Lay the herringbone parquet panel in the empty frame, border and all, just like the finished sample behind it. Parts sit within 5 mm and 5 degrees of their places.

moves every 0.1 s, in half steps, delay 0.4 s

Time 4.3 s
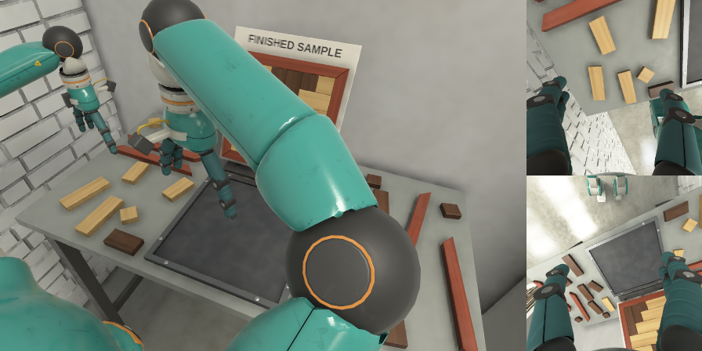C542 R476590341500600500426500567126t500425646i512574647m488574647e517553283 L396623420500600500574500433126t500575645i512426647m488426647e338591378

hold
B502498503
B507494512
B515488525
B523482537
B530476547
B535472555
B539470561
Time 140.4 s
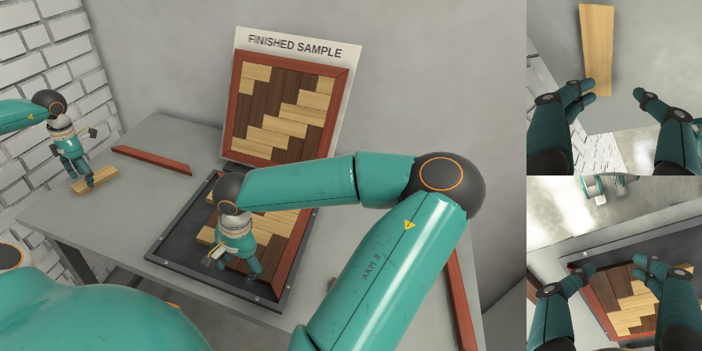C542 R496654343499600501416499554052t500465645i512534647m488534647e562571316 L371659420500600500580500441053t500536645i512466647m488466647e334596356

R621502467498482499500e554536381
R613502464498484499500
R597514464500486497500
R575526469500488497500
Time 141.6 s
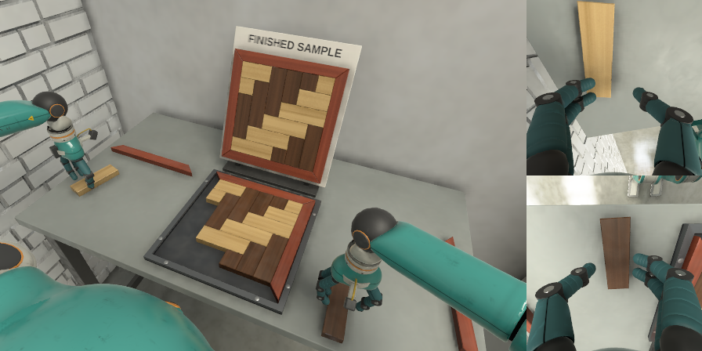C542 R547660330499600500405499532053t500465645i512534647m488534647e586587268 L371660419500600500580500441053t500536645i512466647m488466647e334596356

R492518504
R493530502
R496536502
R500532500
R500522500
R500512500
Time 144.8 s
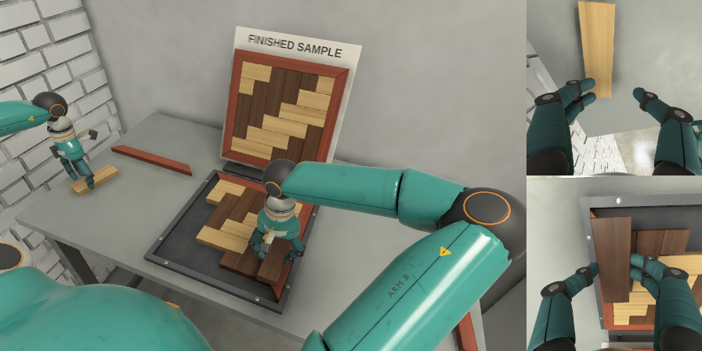C542 R509655356501600500406501534040t500471645i512528646m488528647e569576312 L371660420500600500580500441053t500536645i512466647m488466647e334596356

R399500569e402514559
R399500569e400522552
R401500569t500515496m500489497e396524544
R415506559
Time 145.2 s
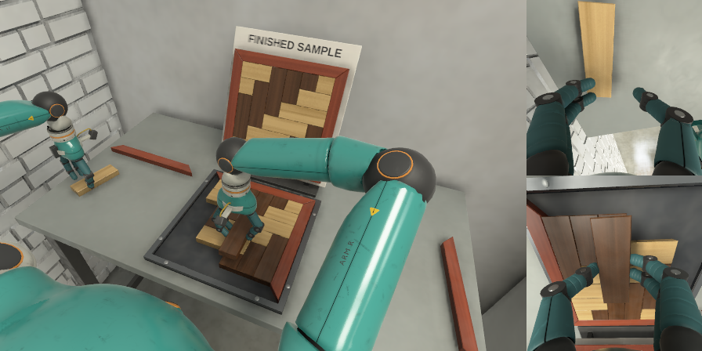C542 R486655371501600499406501535040t500471645i512528646m488528646e549576331 L371659420500600500580500441053t500536645i512466647m488466647e334596356

R431510549503502500500
R457518530
R477516515
R493510505
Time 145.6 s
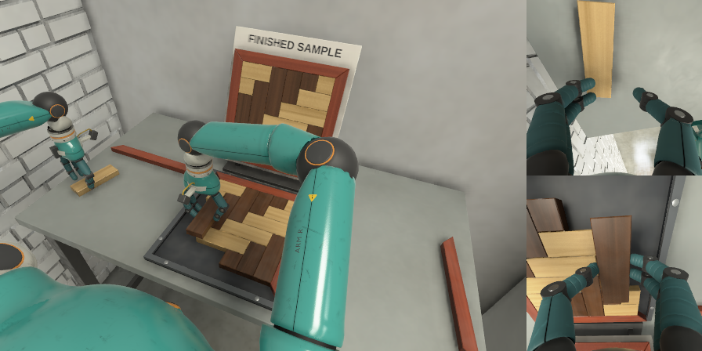C542 R465656386501600499407501535040t500471645i512528646m488528646e527580343 L371660420500600500580500441053t500536645i512466647m488466647e334596356

hold
R502500501
hold
hold
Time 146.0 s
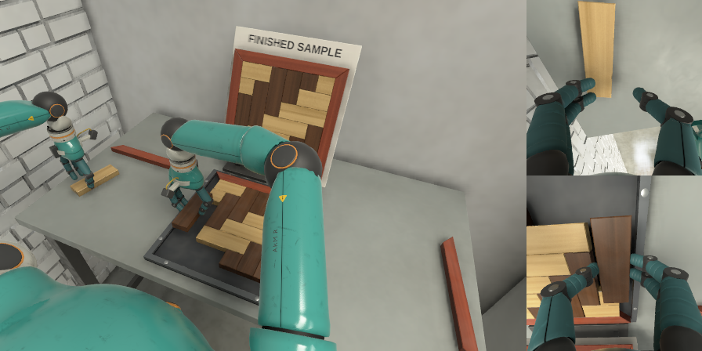C542 R456659391501600500407501536040t500471645i512528646m488528646e514586347 L371660420500600500580500441053t500536645i512466647m488466647e334596356

hold
R497504500502500501500 L501500508
R494510501 L501500521
R497520500 L501500543
R499528502 L504500558
R502528504 L503500549
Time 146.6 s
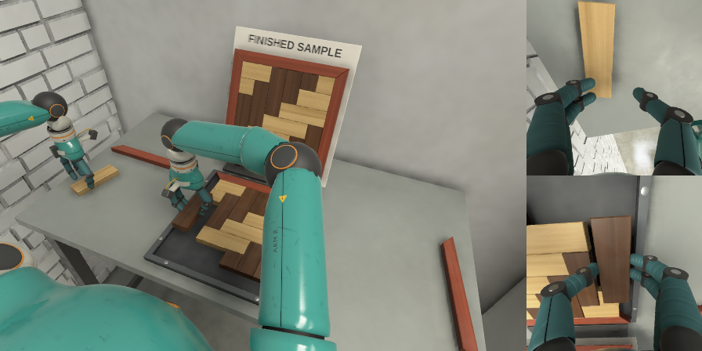C542 R456659391501600500407501536040t500471645i512528646m488528646e514586347 L371660420500600500580500441053t500536645i512466647m488466647e335596356

R502524507e496506502 L501500530
R502518504e494502501 L500500513503500500500
R500512503e499508502
Re502506501
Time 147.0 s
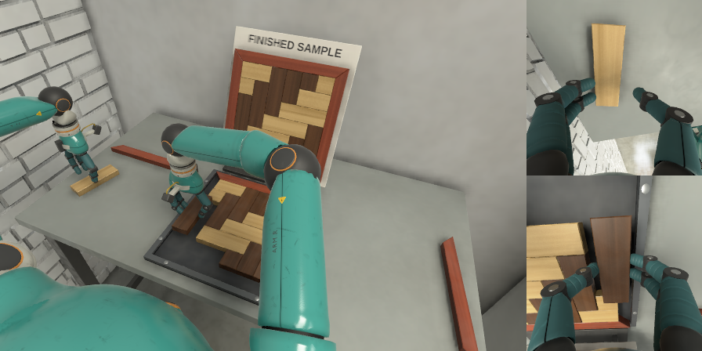C542 R456663392500600501407500536040t500471645i512528646m488528646e514588348 L371660428500600499580500441053t500536645i512466647m488466647e338600362

hold
R502500501
hold
hold
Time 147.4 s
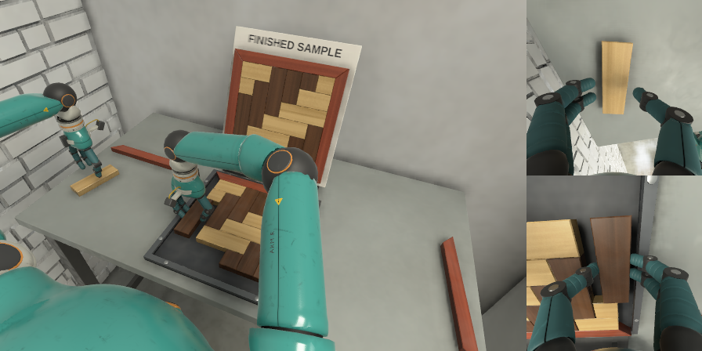C542 R456667393500600501407500536040t500471645i512528646m488528646e513590348 L371659432500600500580500441053t500536645i512466647m488466647e340601364

hold
hold
Rt500507498i500494499m500494499 L500506500
R500496500500500497500t500499500i500499500m500499500 L500516500
R499492502495500488500t500498500i500502500m500502500 L501528498497500500500
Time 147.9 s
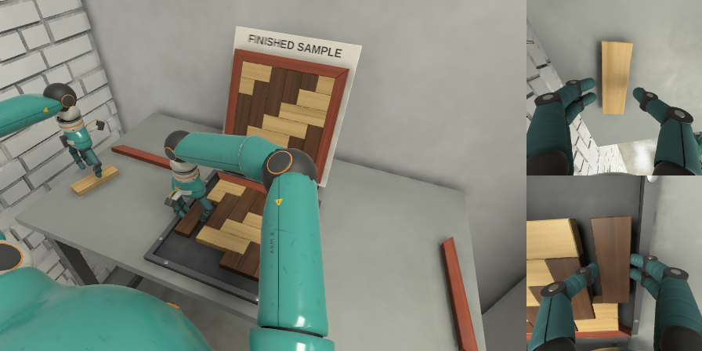C542 R456668393500600501407500536040t500471645i512528646m488528646e513590348 L371660432500600500580500441053t500536645i512466647m488466647e340601364

R497488503489500478500t500498500i500503500m500503500 L500536497
R495488503488500474500t500498500i500504500m500504500 L500532500
R496488502488500474500 L500522500
R505494497493500481500t500498500 L500510500
R516498493498500490500
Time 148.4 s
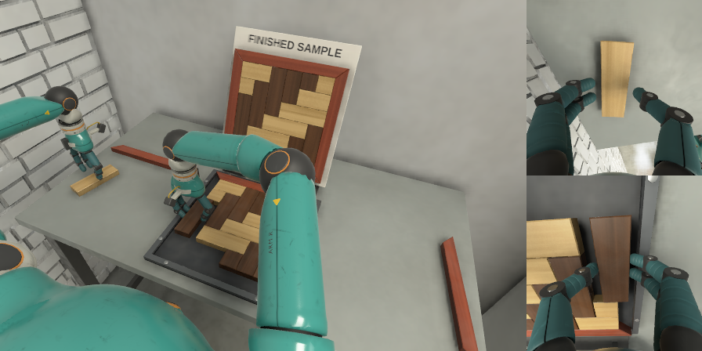C542 R456666393506600498407506536043t500469645i512529647m488529647e507591349 L371664431500600499580500441053t500536645i512466647m488466647e340603365

R522500492 L500500500
R522502492
R519504493
R517504496
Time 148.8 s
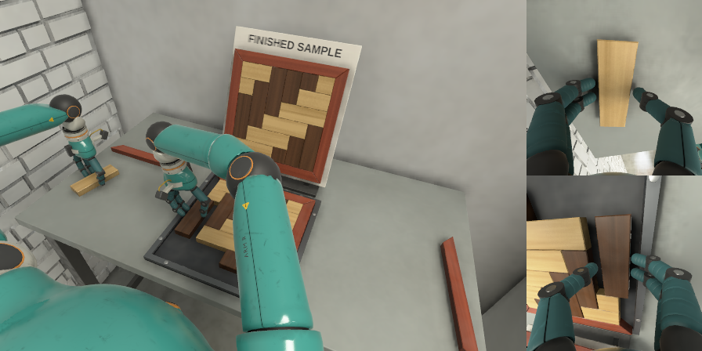C542 R456664393521597491409522535048t500467645i512532646m488532647e498593349 L371668431500600499580500441053t500536645i512466647m488466647e340604365

R510502498
hold
hold
R496494502i500498500m500498500 Lt500496500i500504500m500504500
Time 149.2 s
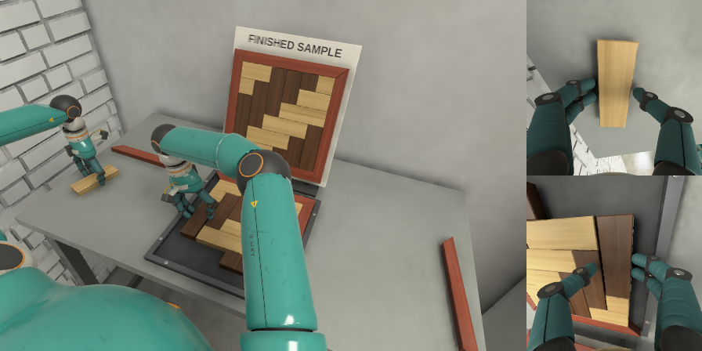C542 R461665391522597492410524535049t500467645i512532646m488532647e504591349 L371668431500600499580500441053t500536645i512466647m488466647e340604365

R495486503e487490497 L500502500t500495500i500505500m500505500
R506470499499500502500 Li500505500m500505500
R525460492500500503500 Lt500495500i500505500m500505500
R558468480504498508500 Lt500499500i500505500m500505500
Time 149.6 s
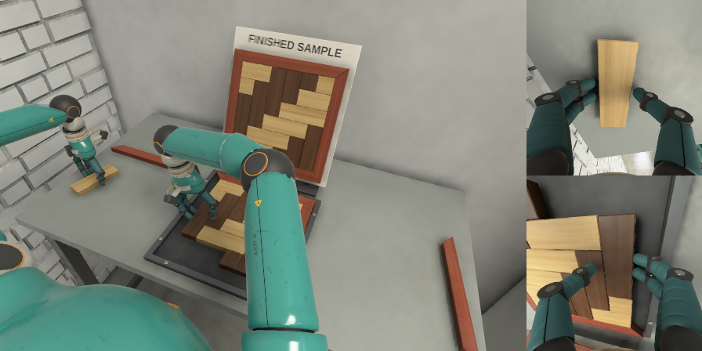C542 R462665391522597492409523535050t500467645i512534647m488534647e504591349 L371668431500600499580500441053t500536645i512466647m488466647e340604365

R587480473505498512500e617458478 L500498500t500493499i500505499m500505499
R609492466504498517500e641466464 L503492500t500484496i500511497m500511497
R621498460504498517500e647476451 L503484500t500477492i500515495m500516495
R627500460504498517500e643488440 L501466498t500480494i500513496m500514496
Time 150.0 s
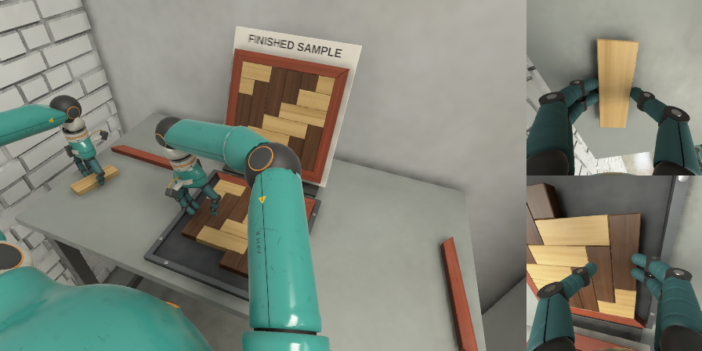C542 R465659390521598492409522535049t500467645i512532647m488532647e506587348 L371668431500600499580500441043t500531645i512471647m488471647e340603365

R627500460506498515500e635496428 L503450497i500514496m500515496
R628500458504498514500e624504419 L517446486500508500500t500483495i500513497m500514496
R628500458502498510500e608506413 L539452472500516500500t500484495
R627500460501498506500e590508413 L562470453500526500500t500485496i500512497m500513497
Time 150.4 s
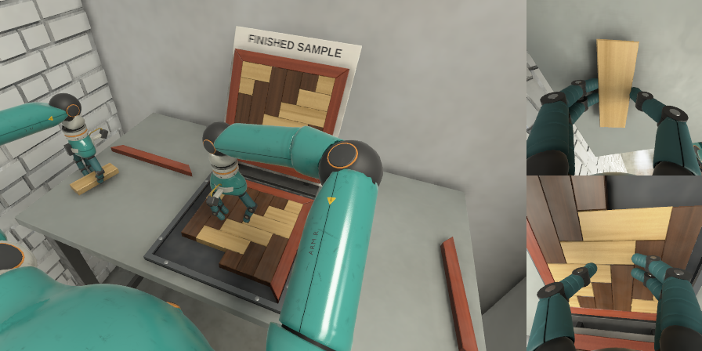C542 R489657383509600497407510534049t500467645i512532647m488532647e535579340 L371666431500600499580500441039t500529645i512472646m488472647e340603365

R625500458e577510413 L582486435500534500500
R624500460498498499500e566512414 L595498426500540500500m500512497
R627500460498498499500e556512414 L601498422500542500500t500485496
R627502460498498499500e549514413 L602500421498542499500i500511497
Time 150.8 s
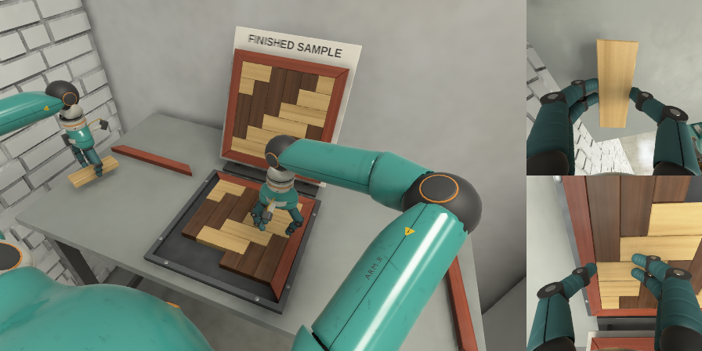C542 R516657374500600500406500533049t500467645i512532647m488532647e562579323 L377655427500600500576500435039t500529645i512472646m488472647e339600364

R624500460500496497500e540516417 L602498421498542499500
R626500461e534516419 L603498422498544499500
R624500460e526518428 L601500422498542499500
R626500461498498499500e520516436 L602500421498542499500
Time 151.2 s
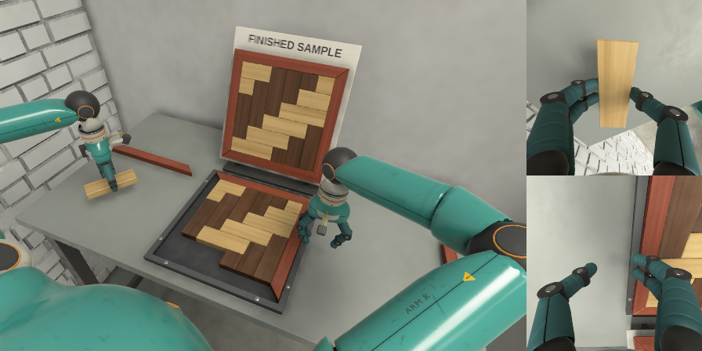C542 R542657366499600500405499532049t500467645i512532647m488532647e577582304 L397655412499600500553501415039t500529645i512472646m488472647e340599364

R626500461e514514442 L602498421500542500500
R624500460500498500500e510512451 L601498422500542500500e588516557
R625500458500498500500 L602500424498544499500e602512556
R624500460 L602500424498542499500
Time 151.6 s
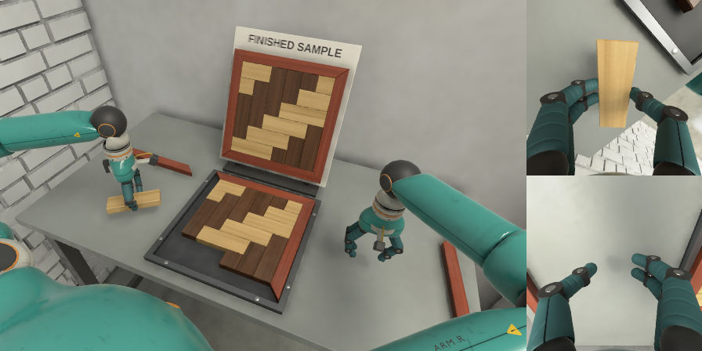C542 R569657357500600500405499530049t500467645i512532647m488532647e584586287 L420655395500600500524500403039t500529645i512472646m488472647e348602372

R618502460498496499500 L597500424498540499500
R603504466 L583506434498536499500
R584508474500498497500 L570514447498530499500
R552512484 L544518466498518499500
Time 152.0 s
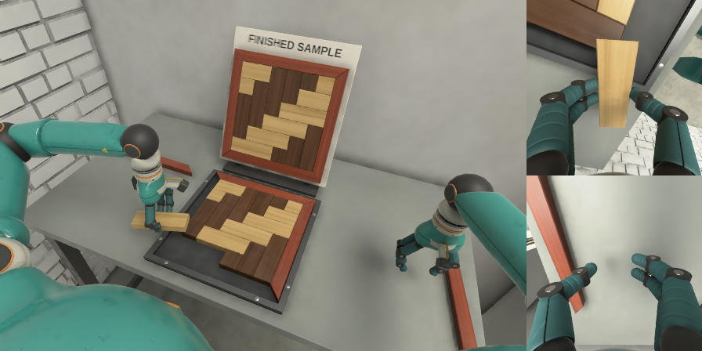C542 R596657349499600500404499528049t500467645i512532647m488532647e587588276 L442655378499600500492500400039t500529645i512472646m488472647e366606385

R525514492 L521516484500508500500
R507510498 L507510495
hold
L500500500498500499500
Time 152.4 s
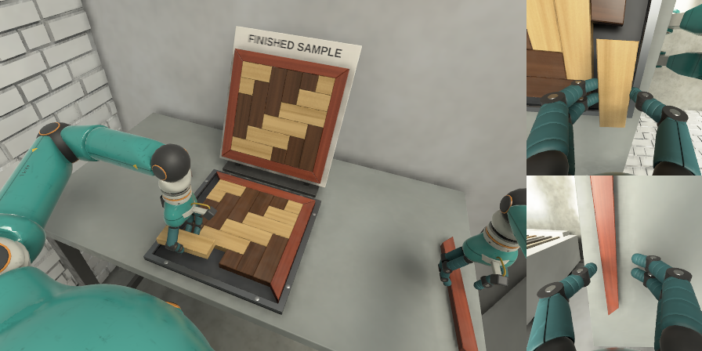C542 R617658342499600500404499527049t500467645i512532647m488532647e588591274 L460657365499600500468500405039t500529645i512472646m488472647e390609392

R500500500
hold
hold
R499502504t500505500i500495500m500495500 L500504500502502501500
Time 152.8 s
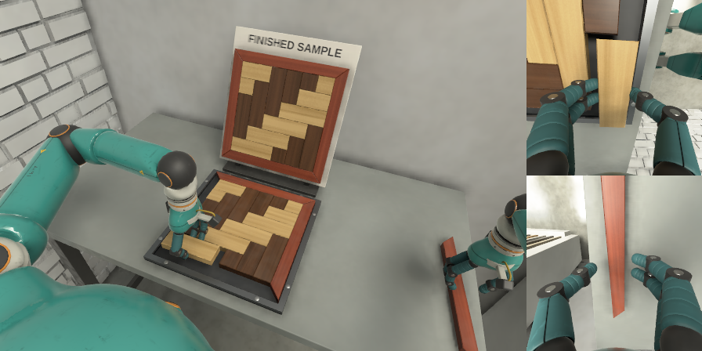C542 R618660342500600500404500526049t500467645i512532647m488532647e588592274 L461659364499600500466500406039t500529645i512472646m488472647e394611392

R499506507 L501512498503502503500
R498512509t500502500i500499500m500499500 L503522497
R498520509t500505499i500496499m500495499 L504526498
R498528506t500501500i500499500m500499500 L504526498
R497532503t500505499i500496499m500495499e499500507 L504524498
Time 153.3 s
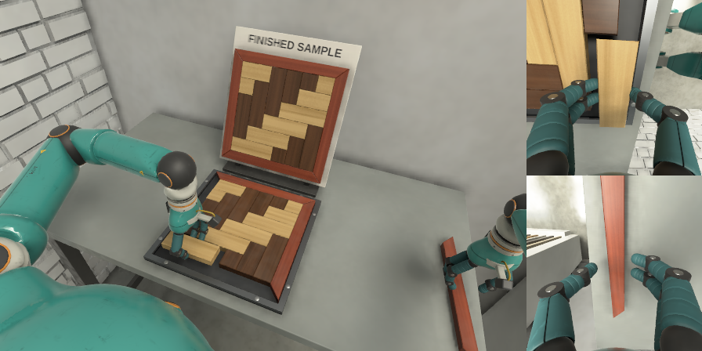C542 R618660342500600500404500526045t500468645i512530647m488530647e588592274 L461659364499600500465500406039t500529645i512472646m488472647e394611392

R499528502t500508498i500493499m500493499 L507518498
R502516501501500498500t500499500i500500501m500501500 L507512498
R501510498t500497501i500502501m500502501
Rt500494502m500504501
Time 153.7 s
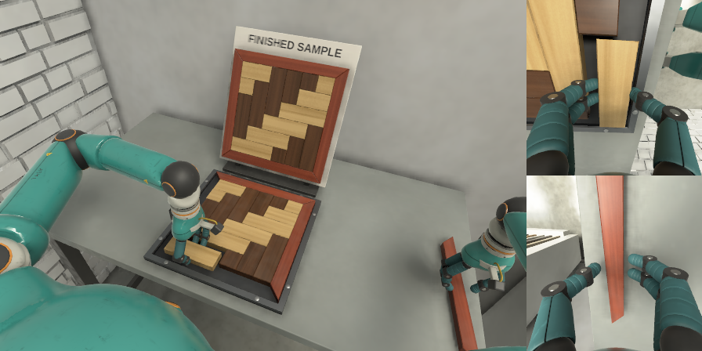C542 R618666343500600500404500527037t500473645i512527646m488527646e588593277 L462666364498600501465500406039t500529645i512472646m488472647e395615393

Rt500498501
hold
Rt500504500i500495500m500495500 L500500500t500489497i500508498m500509498
R500502500t500505500 L500498500t500496499i500503499m500503499
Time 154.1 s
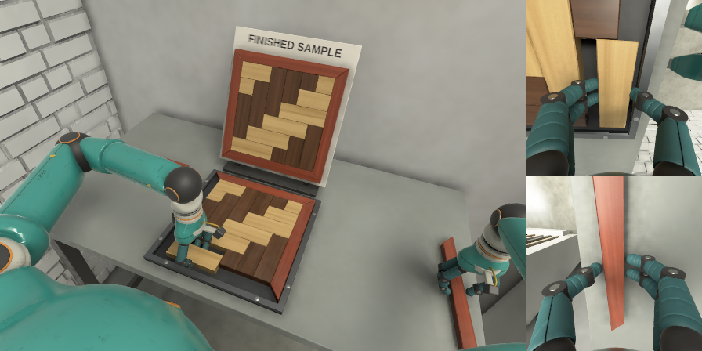C542 R618668344500600500404500527038t500472645i512527647m488526647e588593277 L463667363498600501465500406039t500529645i512472646m488472647e396616393

Rt500505500i500494500m500494500 L500496500503500500500t500501500i500499500m500499500
Rt500505500i500494500m500494500 L500492497512500495500t500502500i500498500m500498500
Rt500503499i500498499m500498499 L498490496522500489500t500503500i500497500m500497500
Rt500510497i500493498m500492498 L498488496527500486500
Rt500517493i500488495m500487495 L498488499527500486500t500502500
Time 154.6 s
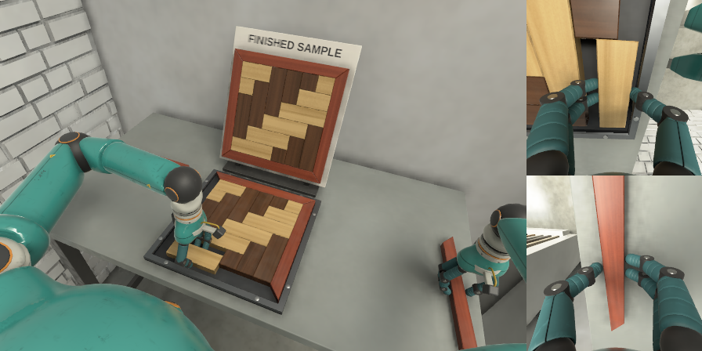C542 R618669344500600500404500527031t500475646i512523647m488523647e588593277 L463667363498600501465501406041t500529645i512472646m488472647e396616393

R500494500t500518493i500486495m500486495 L502492507518500491500m500498500
R500486500m500486495 L506498515508500496500i500499500
R500476500 L509502520
R500468500 L509504520e494494501
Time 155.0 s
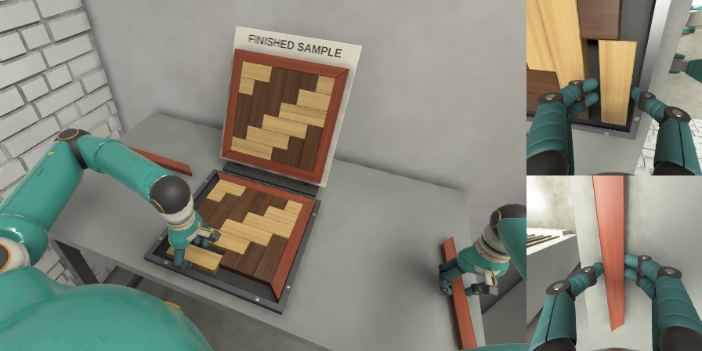C542 R618669344500600500404500527025t500478645i512521646m488520647e588593277 L463665363507598520466521408047t500533645i512469646m488469647e397613393

R500470500 L507504519
R500478500 L506502515
R500488500 L505500509
R500496500 L502500504
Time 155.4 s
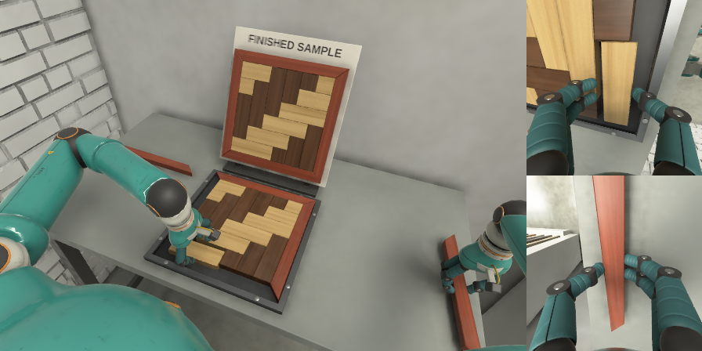C542 R618665344500600500404500527024t500479645i512520646m488520646e588593277 L464664366509597523467525409048t500533645i512468646m488468647e397613393

hold
Lt500498500
R500498500
R496492499500502500500 L498494496
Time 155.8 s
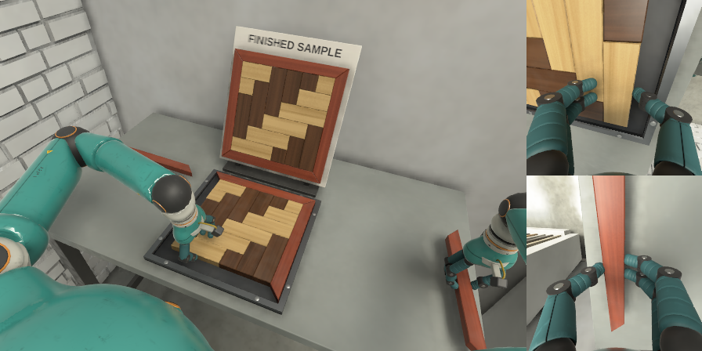C542 R618661344500600500404500527024t500479645i512520646m488520646e588592276 L465665369509597523467525409050t500535645i512468646m488468647e396612393

R486484499500506500500 L497484495t500497500
R460474492500514500500 L493470502500494500500
R431470487500522500500 L489462514496484502500t500499500
R402478484502532501500 L480470533490468502500t500501500
R382492483502538501500 L471482551486450504500
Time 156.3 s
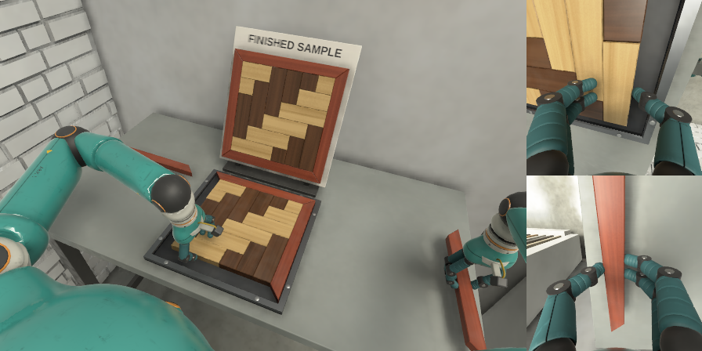C542 R617660343500600500404500528024t500479645i512520646m488520646e588592276 L465664369509597523467525409049t500534645i512468646m488468647e396612393

R372498485500542503500 L465494564485438503500
R368500487499544502500 L460498571482432500500
R367500488499544502500 L457502574481430498500
R367500491500542503500e496486515 L456500575484430497500
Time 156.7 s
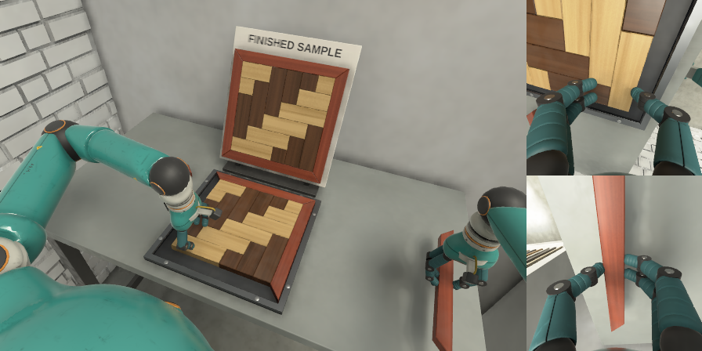C542 R601656340501600501411500545024t500479645i512520646m488520646e587590268 L462657373504598520483520404048t500533645i512468646m488468647e393608392

R368500497500544503500 L456500575487428497500
R367498501500544503500 L456500572491428495500
R367500504500542503500 L456502572495430496500
R367498507500542503500 L457502574500430500500e471490489
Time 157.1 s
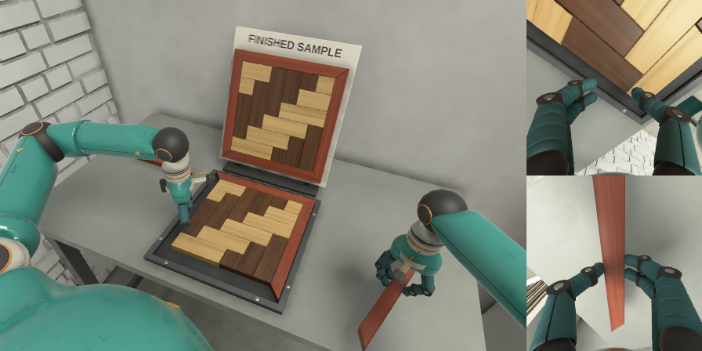C542 R573656337501600500429500571024t500479645i512520646m488520646e587590264 L452657388498600507532507406048t500533645i512468646m488468647e382608390

R367500510500544503500 L457500574502430501500
R369500514500544503500e459456609 L457498574502430501500
R365500518499544502500 L456502572500428500500
R368498521499544502500 L456502572502430501500
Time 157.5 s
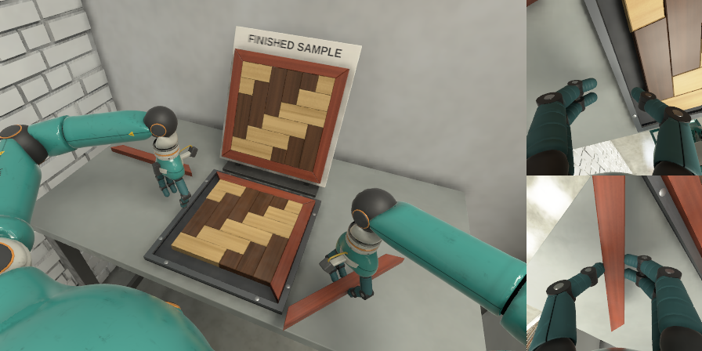C542 R545656337501600501455500589024t500479645i512520646m488520646e586586274 L443657404500600499576500435048t500533645i512468646m488468647e372609388

R370500525500544503500 L456502572502430501500
R371500528500544503500e405468608 L459498572502430501500
R371500531500544503500e393468598 L456500572502430501500
R375498532502542501500e389476584 L456500572502428501500
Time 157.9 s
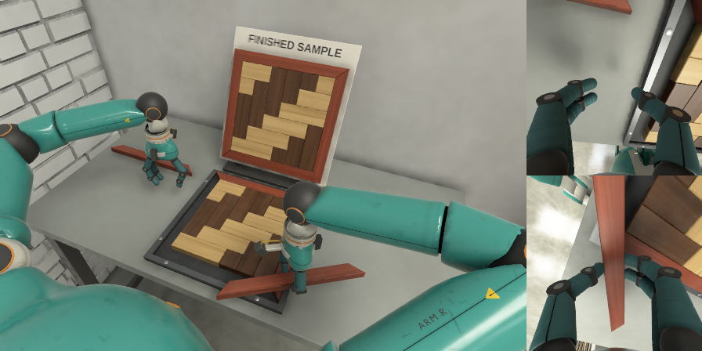C542 R517656340502600500485500599024t500479645i512520646m488520646e577577297 L433657419500600499598500483048t500533645i512468646m488468647e368607386

R391500532502536501500e401486566 L457500574502428501500
R414506525500530503500e419496547 L459502572502430501500
R448510516500520503500 L459500572502432501500
R475512508502510501500 L458502569502434501500
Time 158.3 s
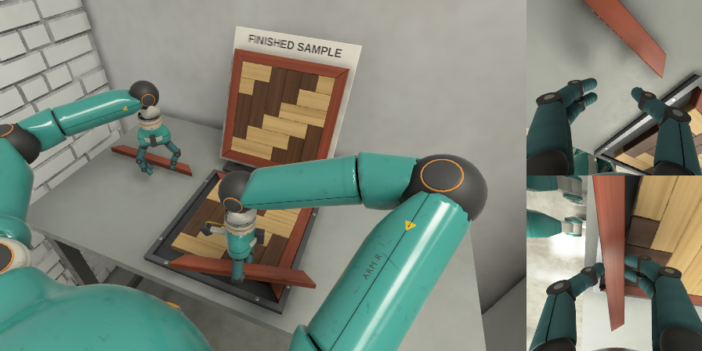C542 R489656346501600500517500599024t500479645i512520646m488520646e557570321 L423657435500600499594500535048t500533645i512468646m488468647e368607386

R491508505 L465502562502440501500
L472506550502452501500
L482512532502470501500
L490514515502484501500
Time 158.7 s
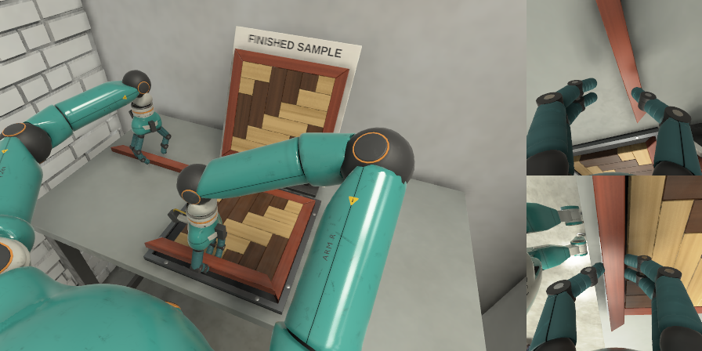C542 R474657351501600500535500594024t500479645i512520646m488520646e540569332 L414657450500600499564501577048t500533645i512468646m488468647e373608388

L495512506
hold
hold
hold
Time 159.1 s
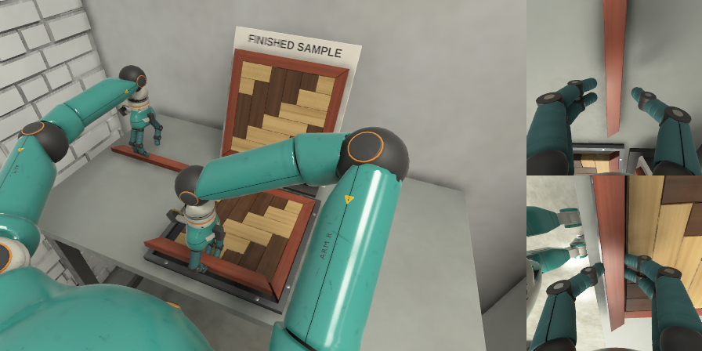C542 R473658351501600500536499593024t500479645i512520646m488520646e538569333 L408659459500600499538501593048t500533645i512468646m488468647e381609390

hold
R503506503499500502500 L500506497t500495500i500505500m500505500
R505514504499502504500 L498514496
R505516504502502507500 L498526496t500498500i500501500m500501500
R504514501504500508500 L498534496t500494499i500504499m500505499
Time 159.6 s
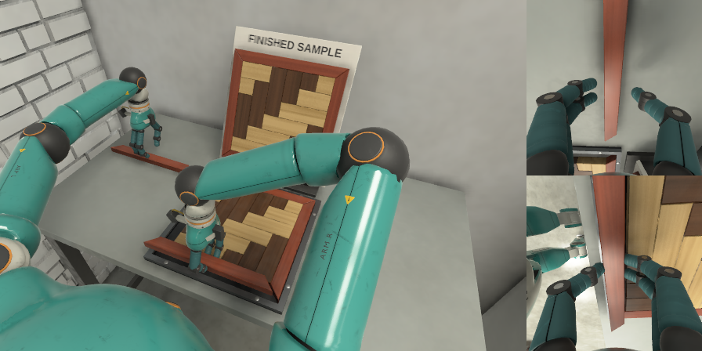C542 R473658351501600500536499593024t500479645i512520646m488520646e538569333 L408660459500600500536500593048t500533645i512468646m488468647e382609391

R503512503 L498530499501498498500t500499500i500500501m500501500
R505510504502498504500 L500520500t500495499i500504500m500505499
R503508503502498507500 L500510500500500500500t500501500i500500501m500500501
R504506498504498508500
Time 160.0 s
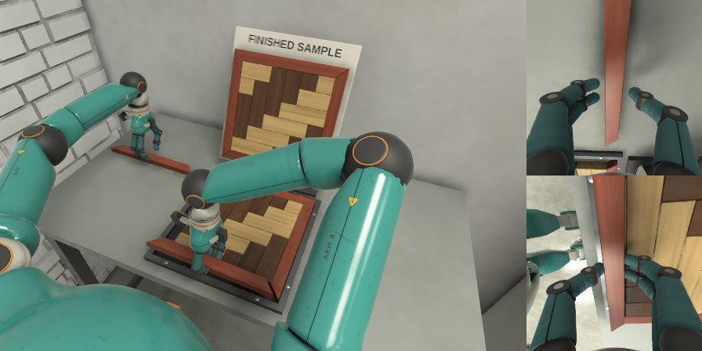C542 R474661352497600501537500593024t500479645i512520646m488520646e540571333 L407664459500600500536500593041t500530646i512471646m488471647e380611390

R508504496
R511504496 L501500498
R511504493504502498500
R510502490508502496500
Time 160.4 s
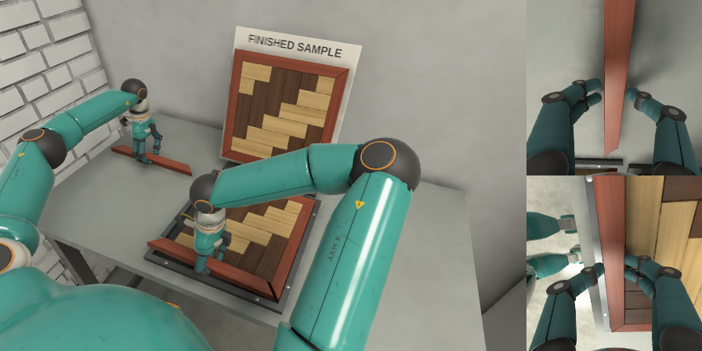C542 R474663352492600502536501593024t500479645i512520646m488520646e544573333 L407667459500600500535500593036t500526645i512473647m488474646e379613390

R506504492512502492500
R499504494516502487500
R499506494517502486500e452472505
R500506497516502487500
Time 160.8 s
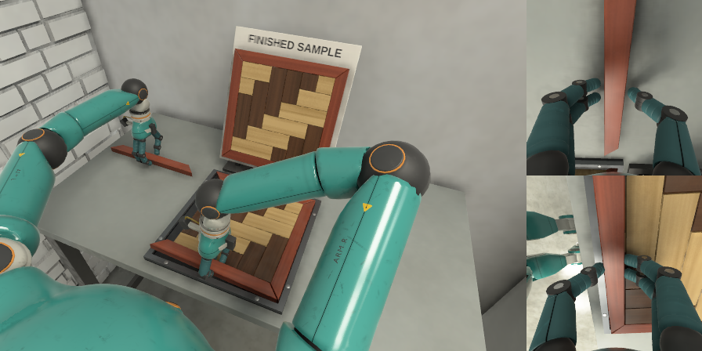C542 R476664351492600505536498593024t500479645i512520646m488520646e546573331 L407667459500600500536500593038t500528645i512473647m488473647e379613390

R501504498510502490500 L500500500
R501502498
hold
hold
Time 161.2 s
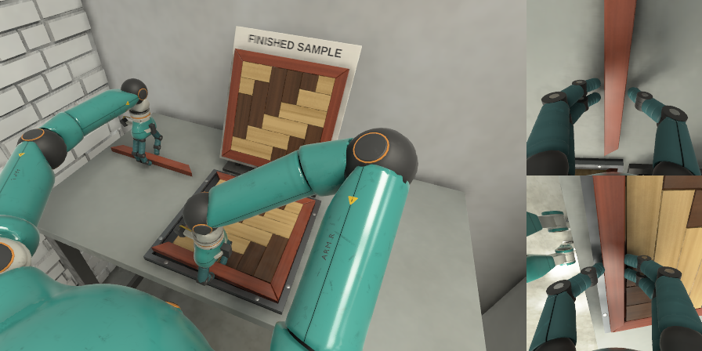C542 R477665350500599517536484592024t500479645i512520646m488520646e540568332 L407667459500600500536500593038t500528645i512473647m488473647e379613390

Rt500508497i500493498m500493498 Lt500496501i500506500m500506500
Rt500501500i500499500m500499500 L500502500
R503498500t500498500i500502500m500502500 Lt500496500m500506499
Rt500498500i500503500m500503500 Lt500494500i500506500m500506500
Rt500497500i500504500m500505500 Lt500496499i500503499m500503499
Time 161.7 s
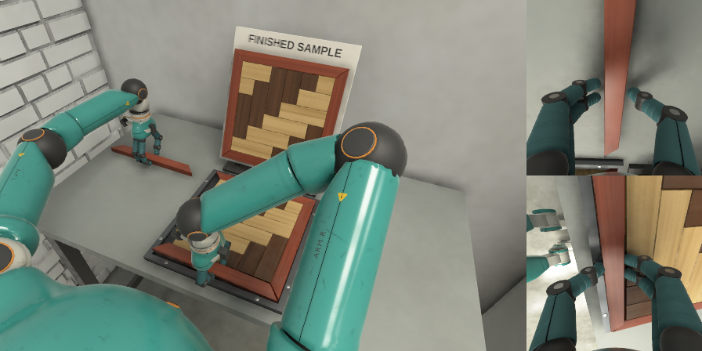C542 R477665350503598520537480591024t500479645i512520646m488520646e536567332 L407668459500600500536500593038t500528645i512473647m488473647e379613390

R500496500i500504500m500504500 Lt500489496i500508497m500508497
R498488499m500504500 L502494501t500483493i500513495m500513495
R500480500t500498500i500502500 L502486501
R500480500 L500474500i500513496m500513496
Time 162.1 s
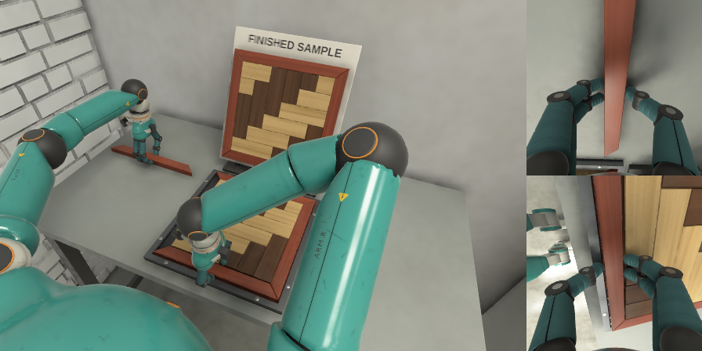C542 R477665350504598520537480591030t500476645i512523646m488522646e537566332 L407668459500600500536500593027t500523646i512479647m488479647e379613390

R500482500i500501500 L500468500
L500470500
L500478500
R500500500 L500486500
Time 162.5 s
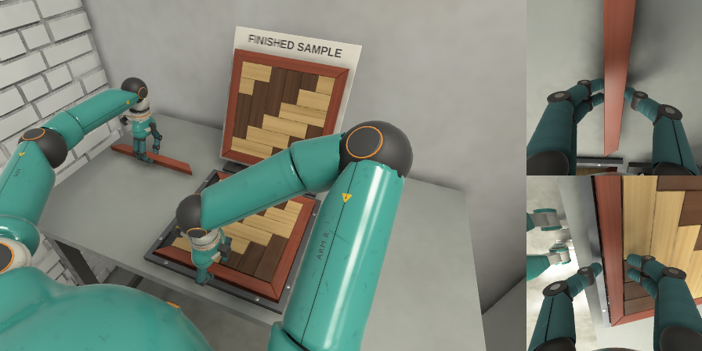C542 R477662350504598520537480591035t500473645i512525646m488526646e537565331 L407666459500600500536500593024t500521645i512480646m488480646e379612390

hold
hold
hold
R506494499t500491500i500509500m500509500 L504492495500504500500
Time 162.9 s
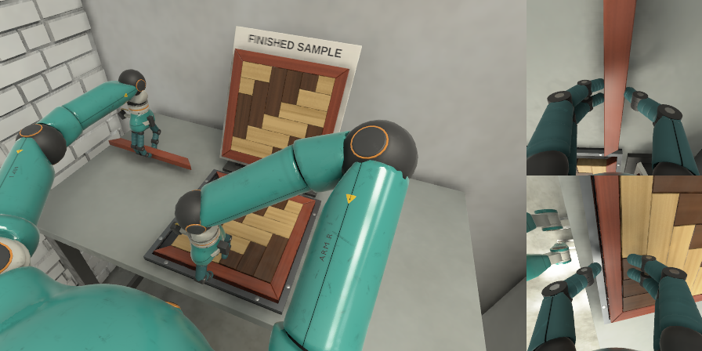C542 R477660350504598520537480591037t500473645i512526646m488526646e538564330 L407660459500600500536500593024t500521645i512480646m488480646e380610390

R515486497497500500500t500483500i500517500m500517500 L509484486500510500500
R539466491494500501500 L525476466500526500500
R565448484492500501500 L543474442500542500500
R592438480487500503500m500504500 L561482420500560500500
R607440477485500503500e604504402 L569492407498570499500
